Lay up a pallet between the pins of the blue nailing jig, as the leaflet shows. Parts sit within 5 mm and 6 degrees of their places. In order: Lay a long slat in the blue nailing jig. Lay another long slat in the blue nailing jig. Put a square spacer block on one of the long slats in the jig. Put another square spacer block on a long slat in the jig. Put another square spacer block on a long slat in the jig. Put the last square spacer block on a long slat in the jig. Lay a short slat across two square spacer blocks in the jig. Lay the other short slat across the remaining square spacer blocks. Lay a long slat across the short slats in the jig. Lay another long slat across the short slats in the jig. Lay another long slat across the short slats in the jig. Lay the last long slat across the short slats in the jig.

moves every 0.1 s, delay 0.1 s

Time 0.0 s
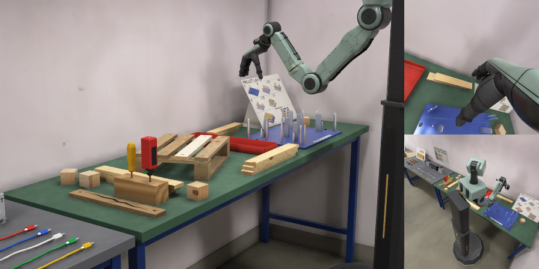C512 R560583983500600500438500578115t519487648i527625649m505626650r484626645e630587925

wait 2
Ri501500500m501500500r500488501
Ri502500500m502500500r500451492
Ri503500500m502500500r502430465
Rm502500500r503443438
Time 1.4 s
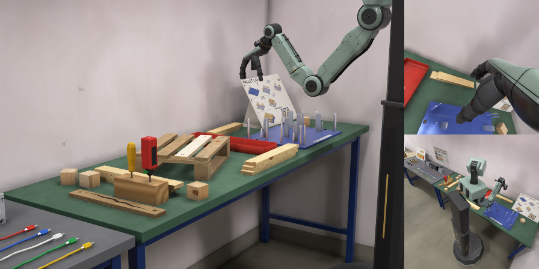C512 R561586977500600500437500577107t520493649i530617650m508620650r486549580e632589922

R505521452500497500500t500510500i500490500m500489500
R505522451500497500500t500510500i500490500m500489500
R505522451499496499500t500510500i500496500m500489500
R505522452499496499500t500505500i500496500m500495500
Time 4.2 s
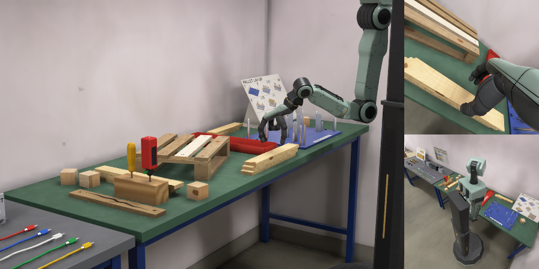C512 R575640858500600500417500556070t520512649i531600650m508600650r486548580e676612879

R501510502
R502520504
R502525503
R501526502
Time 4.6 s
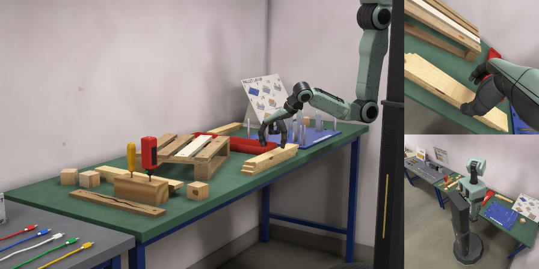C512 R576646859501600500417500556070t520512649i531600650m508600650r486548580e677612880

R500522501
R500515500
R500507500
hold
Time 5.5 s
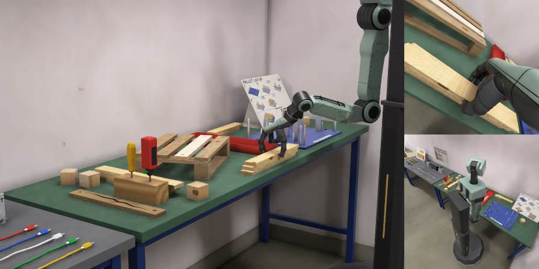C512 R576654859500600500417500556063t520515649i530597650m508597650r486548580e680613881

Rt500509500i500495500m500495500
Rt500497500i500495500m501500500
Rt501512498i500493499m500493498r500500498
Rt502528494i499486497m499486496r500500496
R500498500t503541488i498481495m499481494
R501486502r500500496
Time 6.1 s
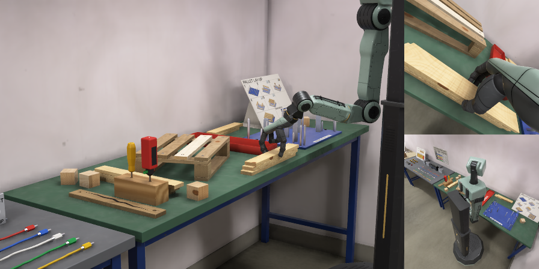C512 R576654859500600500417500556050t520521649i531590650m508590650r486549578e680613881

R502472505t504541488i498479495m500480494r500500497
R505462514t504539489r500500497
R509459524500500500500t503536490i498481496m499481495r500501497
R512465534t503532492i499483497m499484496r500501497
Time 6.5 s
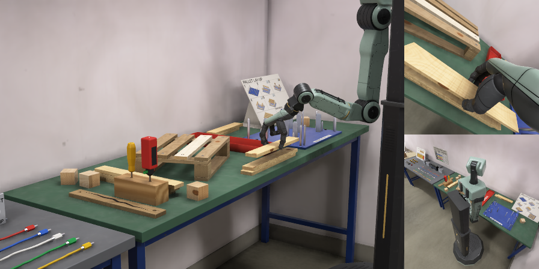C512 R577644862500600500417500556049t520522649i531589650m509590650r487549574e680613881

R515472541t502528493i499486497m499486496r500501497
R517477545t502525495i499487498m500487497r500501497
R517481546t501522496i499488498m500489497r500501497
R517484547t501521496i499489498r500501498
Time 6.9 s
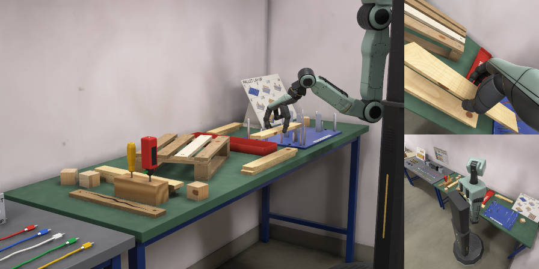C512 R583630879500600499417500556049t520522649i531590650m508590650r486550570e685613883

R518486547t501520496i499490498m499490497r500501499
R519488545t502522496i499489498m499489497
R520490543t502526495i498487498m499487497
R521493540t502528494i498486497m500486496
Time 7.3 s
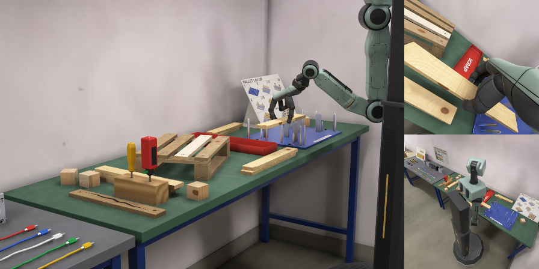C512 R590624899500600499417500556049t520521649i531589650m508590650r486551568e691612882

R522495538
R522497537t502527494
R522498536m499487496
R523499535501501500500
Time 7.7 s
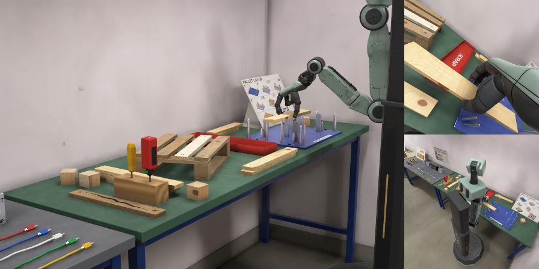C512 R600622917500600499417500556049t520521649i530589650m509589650r486551568e694612878

R524500535
R524501534t502528493
R524502534
R525503534
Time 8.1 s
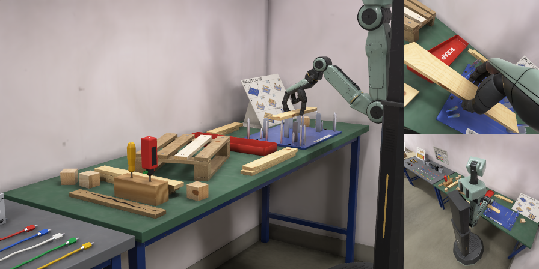C512 R610622932499600499417500556049t520521649i530589650m508589650r486551568e694612874

R527503534t502530493i499485497m500486496
R528504535
R529504537
R531505538t502529493i499486497
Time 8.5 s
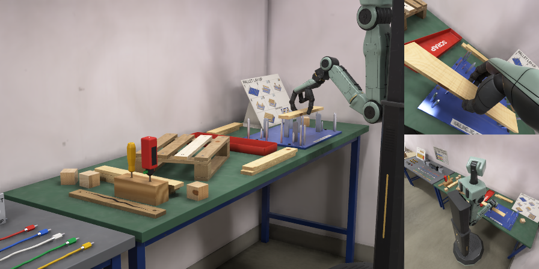C512 R620623946499600499417500556049t520521649i530589650m508589650r486551568e689612874

R532507538
R530507536
R526505531t502528494
R518504521
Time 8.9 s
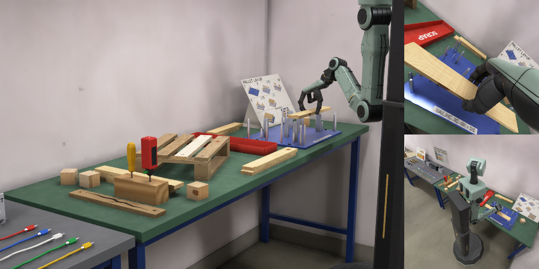C512 R635626964499600499417499556049t520521648i531589650m508589650r486551568e684613881

R510502511
R505501505
R502500503
hold
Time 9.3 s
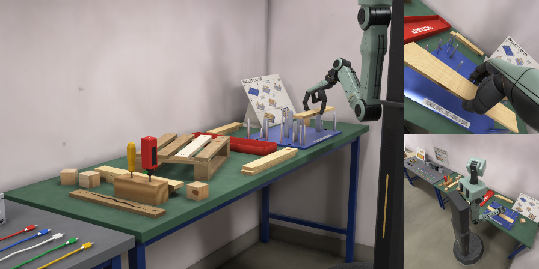C512 R640628971499600500417500556049t520521649i531589650m508589650r486551568e683613885

hold
hold
R501507500501501499500
R501516500
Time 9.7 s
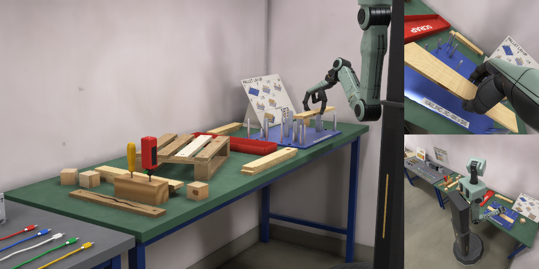C512 R641628971500600500417500556049t520521649i531589650m508589650r486551568e683613885

R500523499501500499500
R500527499
R500529500
R500529500
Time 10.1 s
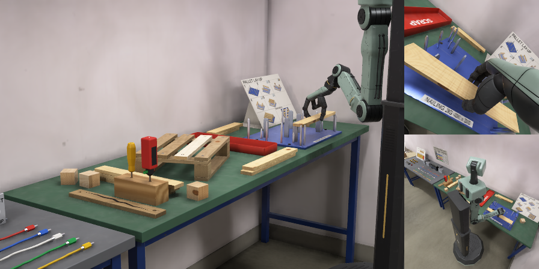C512 R641637971501600501418501557049t520521649i531589650m509589650r486551568e684613880

R501530500
R501529500
R501526500
R500522500
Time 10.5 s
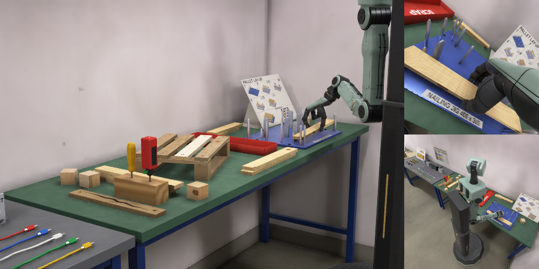C512 R641649971501600501418501557049t520521649i531589650m509589650r486551568e685612876

R500516500
R500509500
R500504500
R501503500
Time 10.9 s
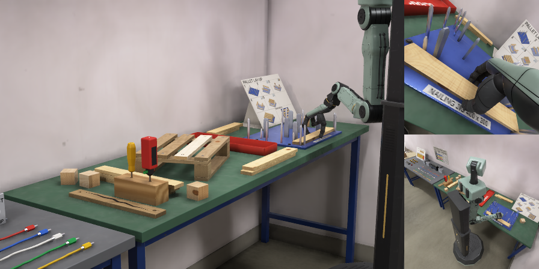C512 R641658971501600501418500557049t520521649i531589650m509589650r486551568e685612874

hold
R500503500500500500500
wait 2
Rt501515498i499493499m500493498
Rt500499500i500499500m500499500
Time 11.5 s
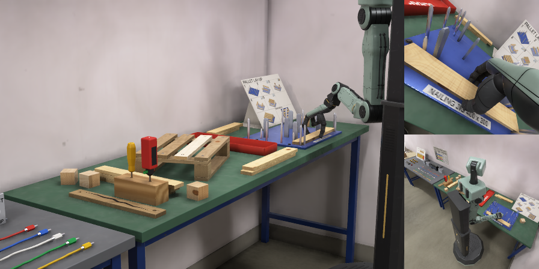C512 R641658971501600501418500557050t520520649i531589650m509589650r486551568e685612874

Ri500501500m500501500
hold
Rt499500500i500501500m500501500
Rt500499500i500501500m500501500
Rt500495500i500505500m500505500r500500501
Rt499491500i500510500m500510500r500498506
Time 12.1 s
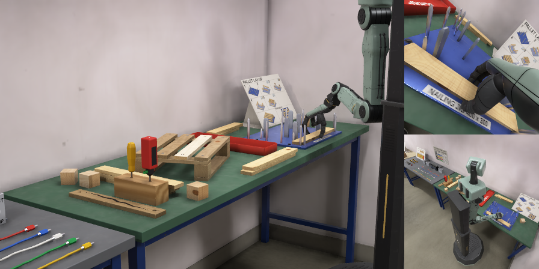C512 R641658972501600501418500557053t520519649i531591650m509591650r486551568e685612874

Rt499489500i499513500m499512500r500499506
Rt499491500i499512500m499510499r500499507
Rt499494500i499508500m499507500r500499506
Rm500503500r500499505
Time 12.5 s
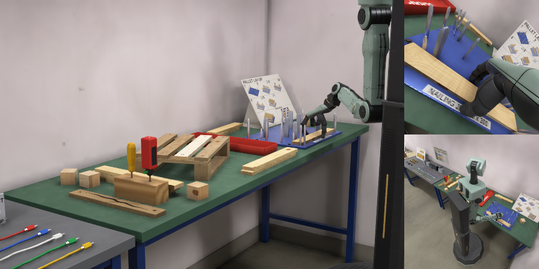C512 R641658972501600502418500557076t519510649i530605650m508604649r486550575e685612874

R500495499t500501500i500497500m500497500r500499503
R500480498t501512500i500495500m500496500
R496465495t502526498i500488500m500490499r500500497
R490457489t503536494i499482500m500484498
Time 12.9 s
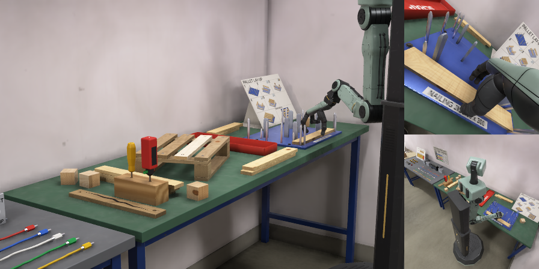C512 R641652971501600502418500557067t520515649i530602650m508602649r487548579e685612874

R483457481t500491500i501501500m500501500r500500501
R477463474m500507501
R473471469i501509500
R470477465499500501500r500500501
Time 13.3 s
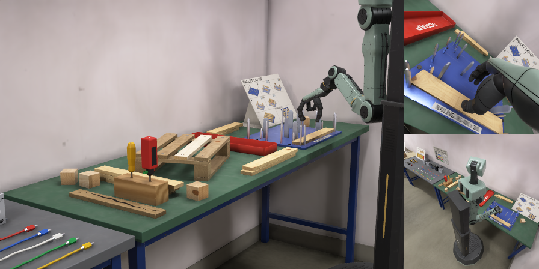C512 R633635962501600502418500557065t520516648i531599650m508600649r487548579e687612874

R469482464
R469485465
R470488466498499501500
R472490466
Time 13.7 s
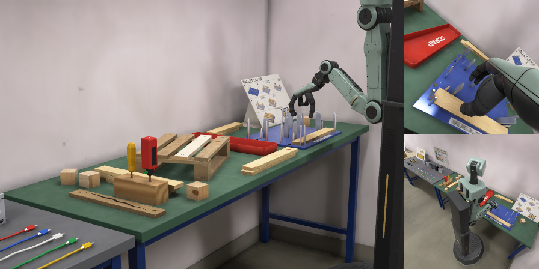C512 R619627946501600502418500557070t520512648i531600650m508601649r487548580e691612872

R473492465
R474495464
R475497464
R476499464
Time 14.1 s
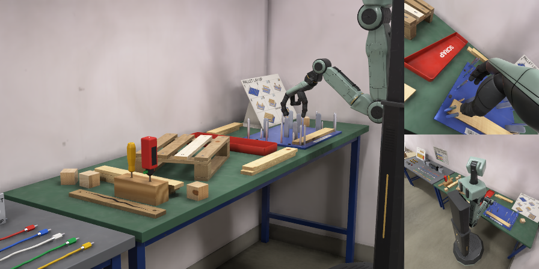C512 R608624930501600501418500557070t520512648i531600650m508601649r487548580e695612874

R477501464
R478503463
R479505462
R480507461
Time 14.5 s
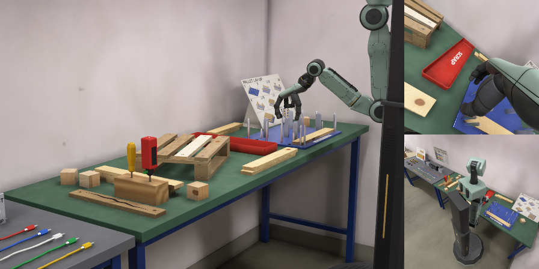C512 R598625914500600501418500557070t520512648i531600650m508601649r487548580e696612879

R479509459
R479510458
R479512456
R480513455
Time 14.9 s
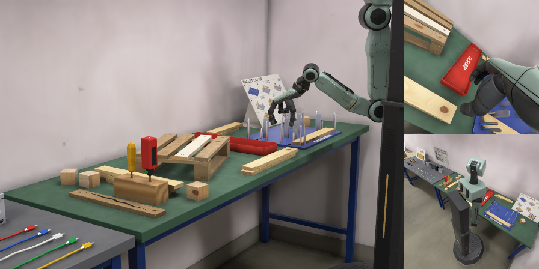C512 R590628898500600501418500557070t520512648i531600650m508601649r487548580e693612883

R480514455
R481516455
R481517455
R482517455
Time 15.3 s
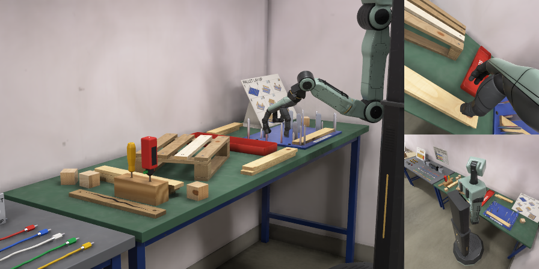C512 R582635878500600501418500557070t520512648i531600650m508601649r487548580e685613883

R484516459499499500500
R487514466
R491509476
R495505487
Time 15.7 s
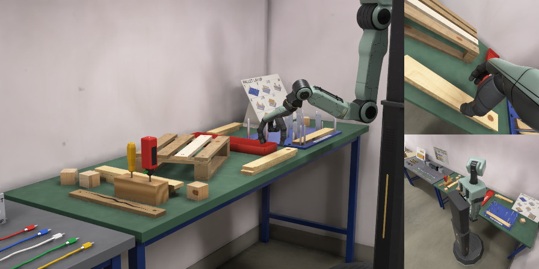C512 R574642858500600501417500556070t520512648i531600650m508601649r487548580e676612879

R498503494
R499502497
hold
R500500499
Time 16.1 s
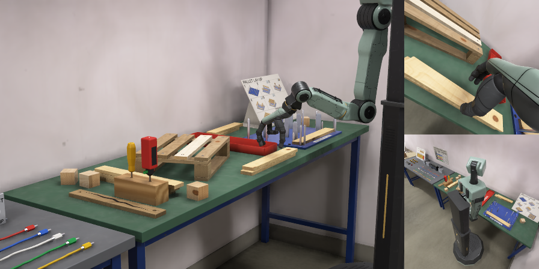C512 R573643856500600501417500556070t520512648i531600650m508601649r487548580e674612878

hold
hold
R500510500
R501521500
R501527500499500501500
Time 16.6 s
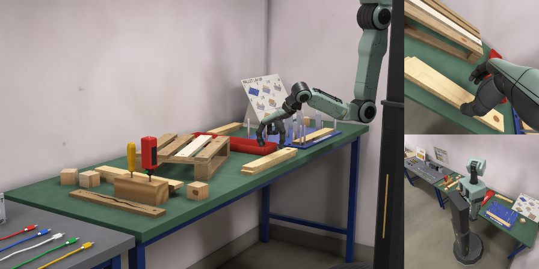C512 R573645855500600500417500556070t520512648i531600650m508601649r487548580e675612878

R501526500
R501520501
R500514500500500500500
R500507500
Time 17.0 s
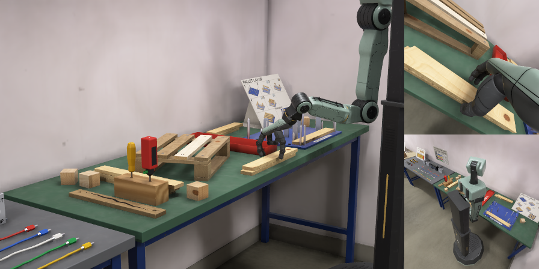C512 R574656855500600500417500556070t520512648i531600650m508601649r487548580e678612880

R500502500
hold
hold
Rt500505500i500496500m500497500
Rt500509500i500493500m500493500
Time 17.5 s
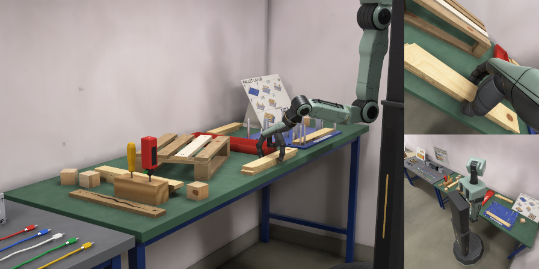C512 R574658855500600500417500556070t520512648i531600650m508601649r487548580e678612880

Rt500511500i500490500m500490500
Rt499510500i500490500m500490500
Rt499498500i500495500m500496500
Rt500505500
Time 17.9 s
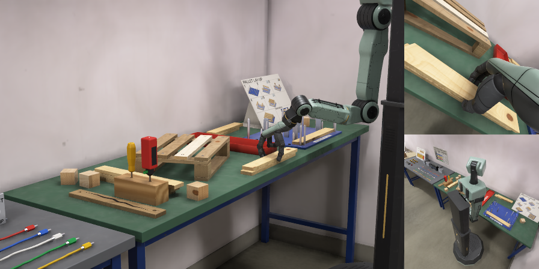C512 R574658855500600500417500556052t520520649i531591650m508591650r487548580e678612880

Rt502522496i499491498m500492498r500500497
Rt503537490i498484496m500485495r500500496
R500492502t504539488i498481495m500483494
R501478506t504540488i498478495m499480494r500500497
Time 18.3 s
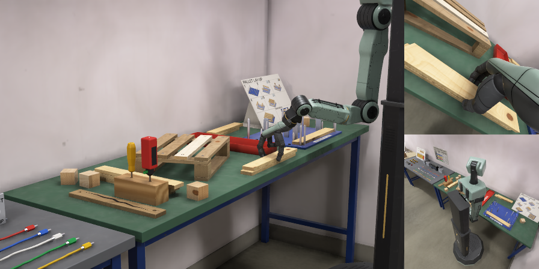C512 R574658855500600500417500556049t520523648i531591650m508591649r487548576e678612880

R502468516r500500497
R504464529t503538488r500500497
R505467540t503535490i498480496m500483495r500501497
R506472546t502532492i498482497m500484496r500501497
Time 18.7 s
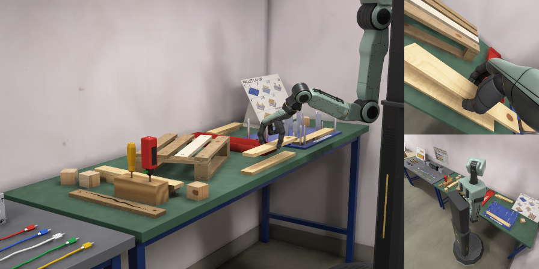C512 R575644865499600499417500556048t520523649i531590650m508590649r487549573e679613881

R506477548t502529493i499484497m500486496r500501497
R506479550t502527494i499485498m500487497r500501497
R506480550t502524495i499486498m500488497
R506480550t502523495i499487498r500501498
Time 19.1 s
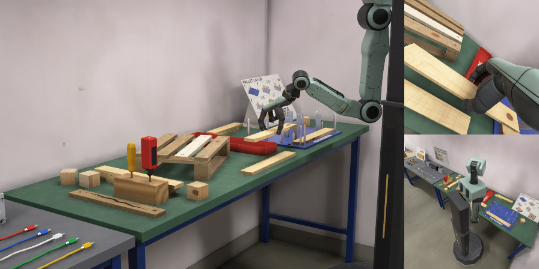C512 R577634886500600499417500556049t520522649i531590650m508591650r486550569e682613882

R506482551t502522495m499489497r500502499
R506484552
R506487552t502525495i498486498m499488497
R506490553t502529493i498485497m499486496
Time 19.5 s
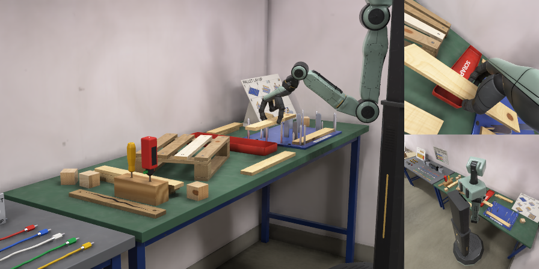C512 R579626909500600499417500556049t520522648i531590650m508591650r486552567e681613883

R507492553t503530493i498484497m500485496
R507493553
R506495554
R506497554
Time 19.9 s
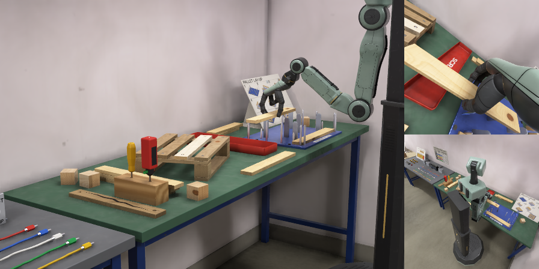C512 R582623932500600499417500556049t520522649i531590650m508590650r486552568e675612886

R507499554
R507500553t502529493m499486496
R507500553
R506501554
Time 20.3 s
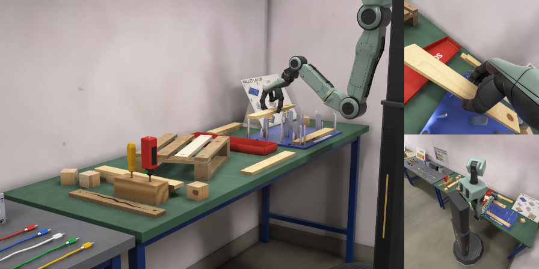C512 R585623956500600499417500556049t520522649i531590650m508590650r486552568e669611895

R506502554
R507504553
R507505553
R507505553
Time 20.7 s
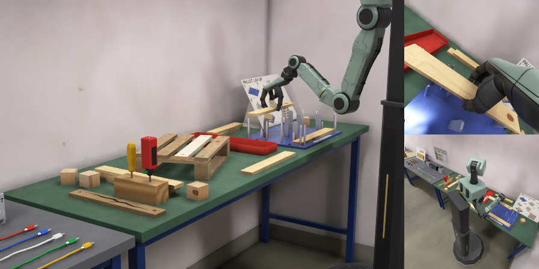C512 R587625980500600499417501556049t520522649i531590650m508590650r486552568e663608907

R506505550
R505505544501501500500
R504504533
R502502520
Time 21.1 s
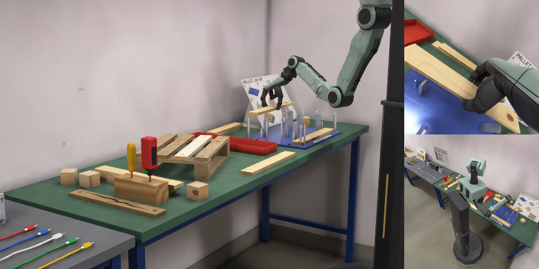C512 R590627999500600499417501556049t520522649i531590650m508590650r486552568e660602920

R500501510
R500500504
hold
R500500501
